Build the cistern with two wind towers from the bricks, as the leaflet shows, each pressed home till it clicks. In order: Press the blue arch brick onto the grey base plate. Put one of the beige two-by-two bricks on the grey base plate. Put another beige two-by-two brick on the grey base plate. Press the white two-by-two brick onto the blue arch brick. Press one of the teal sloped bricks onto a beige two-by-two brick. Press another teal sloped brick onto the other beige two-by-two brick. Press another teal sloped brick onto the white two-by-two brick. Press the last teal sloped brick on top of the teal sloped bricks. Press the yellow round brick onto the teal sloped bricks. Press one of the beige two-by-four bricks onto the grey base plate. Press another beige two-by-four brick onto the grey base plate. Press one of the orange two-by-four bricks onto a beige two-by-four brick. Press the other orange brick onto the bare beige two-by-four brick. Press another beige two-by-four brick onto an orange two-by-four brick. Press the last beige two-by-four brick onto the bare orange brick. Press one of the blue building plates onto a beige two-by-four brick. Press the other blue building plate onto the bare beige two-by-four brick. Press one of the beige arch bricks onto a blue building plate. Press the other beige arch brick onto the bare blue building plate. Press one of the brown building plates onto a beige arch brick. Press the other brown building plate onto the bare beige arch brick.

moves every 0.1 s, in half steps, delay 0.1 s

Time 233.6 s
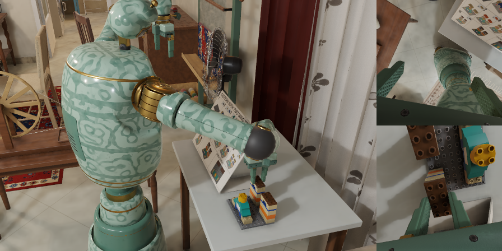C529 R565709515500600501403500476031e542626448 L473617618499600502552502415110e415583657

R493502498
R494502495
R496504495
hold
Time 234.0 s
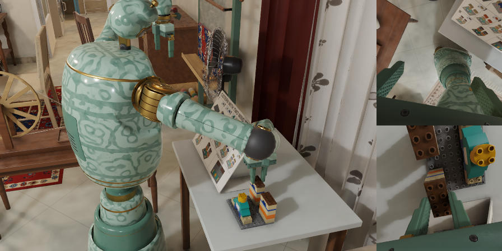C529 R564709515500600501403500476031e542626448 L473617618499600502552502415110e415583657

R497506497
R497510497
R497516497
R497522497
R497526497
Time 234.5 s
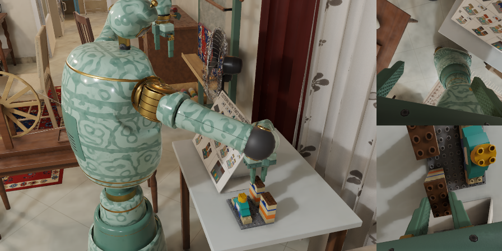C529 R565709515500600501403500476031e542626448 L473617618499600502552502415110e415583657

hold
R497520497
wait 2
R497510497
R497500497498500501511
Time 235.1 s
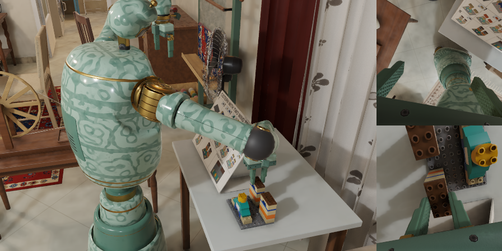C529 R565710515500600501403500477031e542627448 L473617618499600502552502415110e415583657

hold
R497500497
hold
R497498497
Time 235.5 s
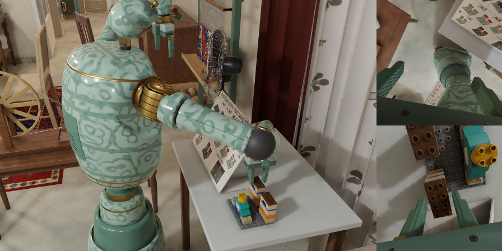C529 R565710515500600500403500477042e542627448 L474617618499600502552502415110e415583657

R498486492
R495474485500500500509e507484510
R491458465e499478490
R489446445500500500509e485478467
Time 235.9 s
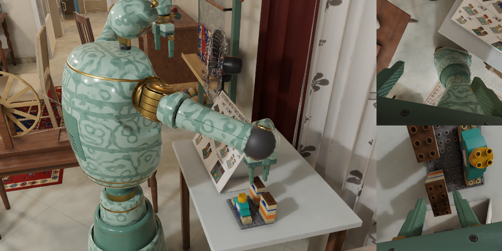C529 R564707513500600500403500477051e542624446 L474617618499600502552502415110e415583657

R485442431e478474457
R483440426500500500507
R483442428
R486448435499500503503
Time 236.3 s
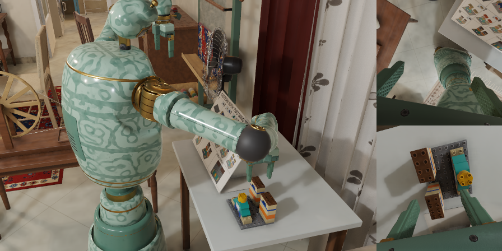C529 R562694500501600501403501476067e534617432 L474617618499600502552502415110e415583657

R490462449499500503500
R494476466
R495490483
hold
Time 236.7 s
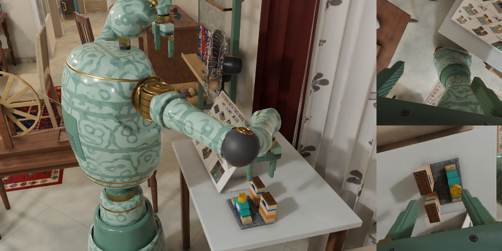C529 R560685489500600501403500476070e525614423 L473617618499600502552502415110e415583657

hold
hold
hold
hold
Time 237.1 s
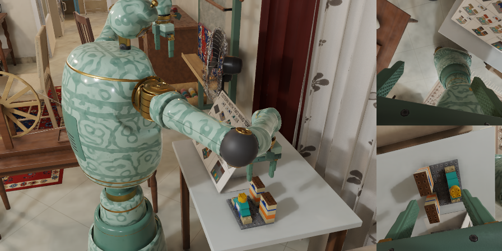C529 R560685489500600500403500476070e525614422 L474617618499600502552502415110e415583657

hold
hold
hold
hold
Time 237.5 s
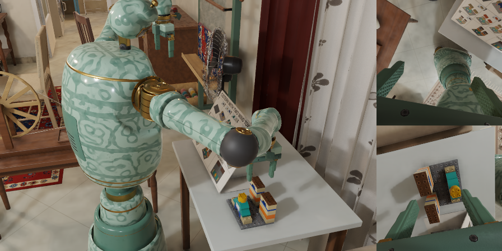C529 R560685489500600500403500476070e525614423 L474617618499600502552502415110e415583657

done
